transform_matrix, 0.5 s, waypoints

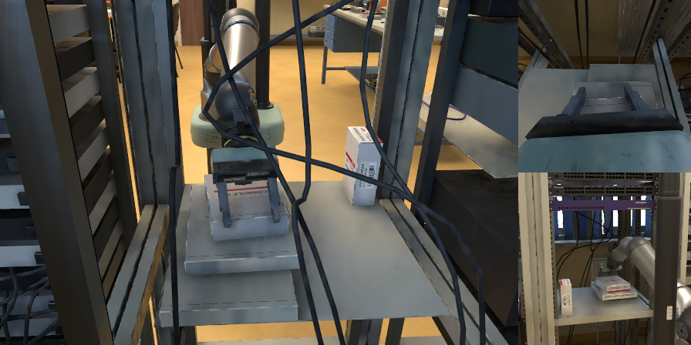R 896 74 105, 77 10 -63, 13 -99 0, 70. Base. Camera 1481 53 468, -90 5 -43, 5 100 1
matrix: 0.623 0.133 0.771 0.896 0.084 -0.991 0.103 0.074 0.777 0.001 -0.629 0.105; gripper: 0.070
base: 0.000 0.000 0.000

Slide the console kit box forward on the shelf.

matrix: 0.631 0.134 0.764 0.824 0.087 -0.991 0.103 0.064 0.771 0.002 -0.636 0.100
